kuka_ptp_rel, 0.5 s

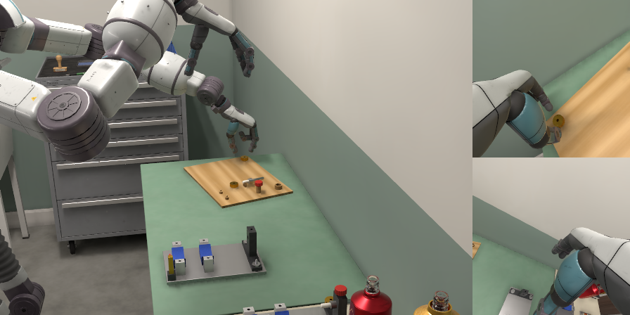R joints 89 37 -50 110 54 -105 54, 700 -123 523, 0 0 -100, 100 0 0, 119, tips 21 -14 152, 30 130 154, 6 130 155. L joints 74 59 -85 73 56 -37 39, 788 534 60, -1 2 -100, -99 -15 0, 23, tips 21 -28 153, 22 -88 155, 9 -55 93. Torso joints 545. Camera 699 -1644 892, 3 93 -37, 100 -3 -2

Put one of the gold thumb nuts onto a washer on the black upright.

L: PTP_REL {A1 -1.52, A2 -1.68, A3 0.26, A4 -3.00, A5 0.24, A6 1.91, A7 -0.26}
L: GRIP(23.1)
